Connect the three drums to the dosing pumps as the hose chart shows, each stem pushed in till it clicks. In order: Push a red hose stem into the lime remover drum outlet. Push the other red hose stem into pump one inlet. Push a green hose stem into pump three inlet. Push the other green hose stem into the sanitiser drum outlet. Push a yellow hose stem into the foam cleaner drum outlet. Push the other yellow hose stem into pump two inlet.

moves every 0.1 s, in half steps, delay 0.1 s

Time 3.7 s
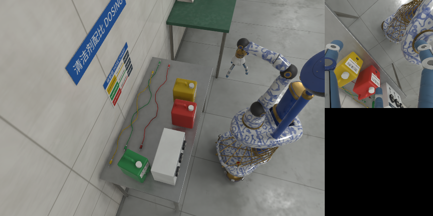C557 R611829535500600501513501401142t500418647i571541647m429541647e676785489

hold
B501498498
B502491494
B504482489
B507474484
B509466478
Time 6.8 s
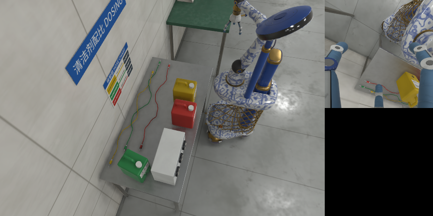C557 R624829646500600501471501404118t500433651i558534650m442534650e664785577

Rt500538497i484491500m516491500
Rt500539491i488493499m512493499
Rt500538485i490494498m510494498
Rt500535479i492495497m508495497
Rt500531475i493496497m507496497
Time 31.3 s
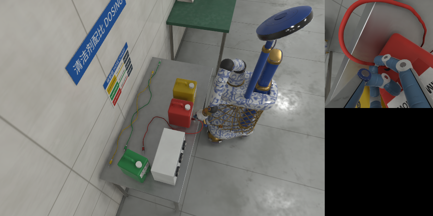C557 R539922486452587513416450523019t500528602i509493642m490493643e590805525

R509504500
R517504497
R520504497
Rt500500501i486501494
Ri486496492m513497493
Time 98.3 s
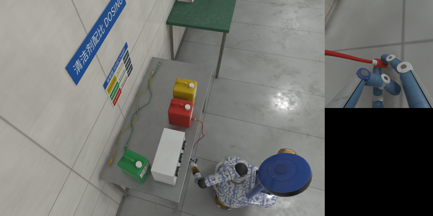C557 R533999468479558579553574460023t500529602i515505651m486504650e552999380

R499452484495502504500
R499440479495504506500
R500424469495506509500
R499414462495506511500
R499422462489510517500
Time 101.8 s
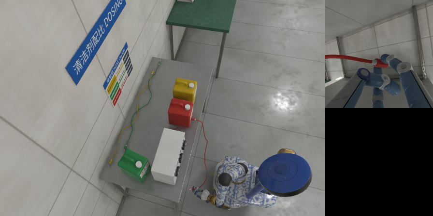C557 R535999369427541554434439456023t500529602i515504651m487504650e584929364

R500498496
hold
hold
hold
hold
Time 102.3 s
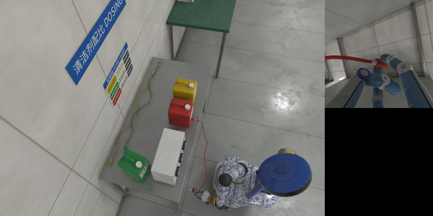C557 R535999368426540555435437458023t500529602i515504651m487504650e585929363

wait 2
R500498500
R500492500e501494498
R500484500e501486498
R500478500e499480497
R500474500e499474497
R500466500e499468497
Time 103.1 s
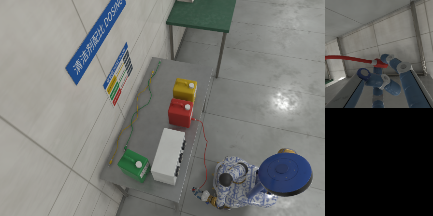C557 R535999368426540555435437458023t500529603i515504651m487504650e585926363

R500460500e498460499
R500454500e500456500
R500448500e504450502
R500442500e506448505
R500446500e504450505
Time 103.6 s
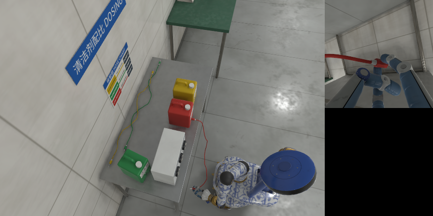C557 R535999368426540555435437458023t500529602i515504651m487504650e585915363

R500452500e502456501
R500456500e500458500
R500456500e500458500
R499456502e500458500
R500458500e499460497
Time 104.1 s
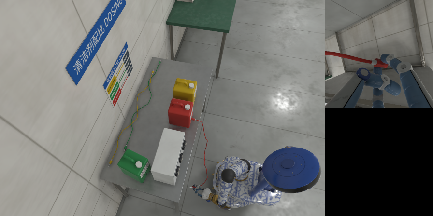C557 R535999368426540555435437458023t500529602i515504651m487504650e586902364

R500458500e499460497
R500458500e499460497
R500456500e500458500
R500456500e500458500
R500458500e498458499
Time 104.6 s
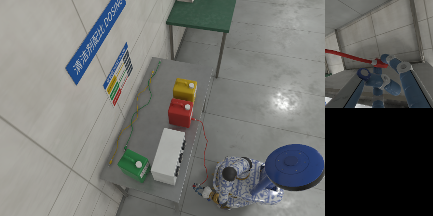C557 R535991368426540555435437458023t500529602i515504651m487504650e586891364

R500456500e498456499
R500452500e500456500
R501454503e500456500
R500458500e499458497
R500456500e501458498
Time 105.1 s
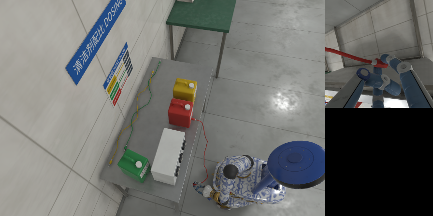C557 R535979368426540555435437458023t500529602i515504651m487504650e586879364

R500454500e500456500
R500454500e500456500
R500458500e498458499
R500456500e500458500
R500456500e500458500
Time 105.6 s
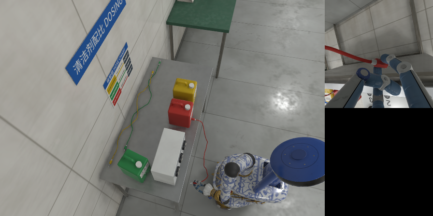C557 R535968368426540555435437458023t500529602i515504651m487504650e586868364

R500454500e500458500
R500456500e500456500
R499454502e500456500
R500456500e498458499
R502454501e500456500
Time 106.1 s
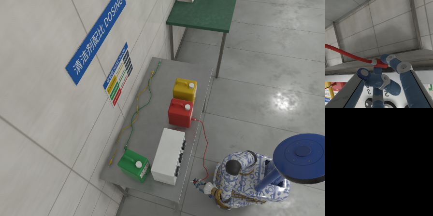C557 R534956368426540555435437458023t500529602i515504651m487504650e586856364

R502456501e499458497
R500454500e501456498
R498454499e499456497
R500454500e500456500
R500456500e500458500
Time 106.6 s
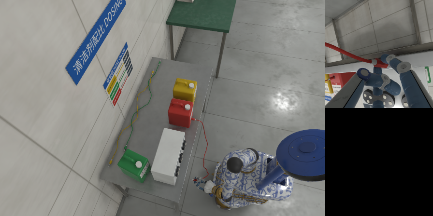C557 R535945368426540555435437458023t500529602i515504651m487504650e586844364

R500458500e500458500
R500460500e498460499
R500460500e497462496
R501466503e492466494
R500474500e494474495
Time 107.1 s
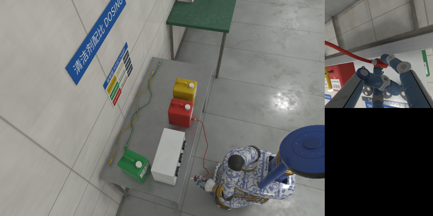C557 R535934368426540555435437458023t500529602i515504651m487504650e586833364

R500482500e497482496
R500488500
hold
hold
hold
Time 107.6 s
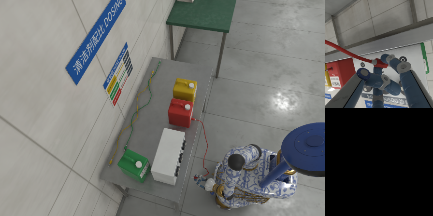C557 R535930368426540555435437458023t500529602i515504651m487504650e585829363

hold
hold
hold
hold
R497492496494502499500
R496484491487504498500
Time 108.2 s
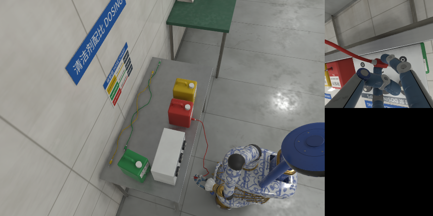C557 R534929368426540555435437458023t500529602i515504651m487504650e585829363

R491476487478508495500
R486472484471512492500
R479470480463512490500
R474470480459512488500
R470474480457510487500
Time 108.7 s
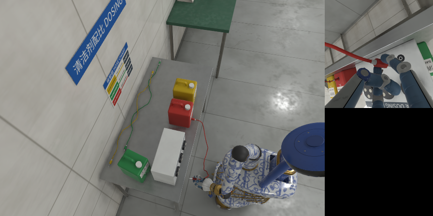C557 R531924363434557548428433480023t500529602i515504651m487504650e590821373

R464478482457510487500
R461482485457508487500
R459486488458506485500
R456492493460506486500
R454498497463506488500
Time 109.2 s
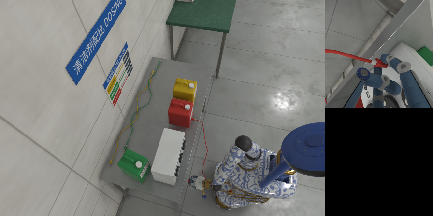C557 R522919358446579527420441511023t500529602i515504651m487504650e596814385

R462502501473504491500
R471502503483502494500
R485502503491500495500
R495500502496500498500
hold
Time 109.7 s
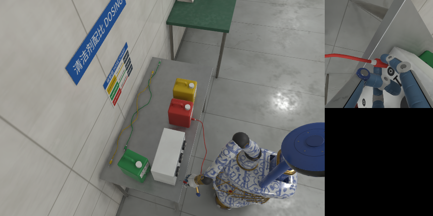C557 R514920358452586514417450523023t500529602i515504651m487505650e593815390

hold
R502500501
hold
hold
hold
hold
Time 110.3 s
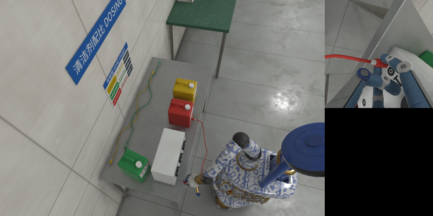C557 R514920358451586514417450523023t500529602i515504651m487505650e593815391

hold
hold
hold
hold
hold
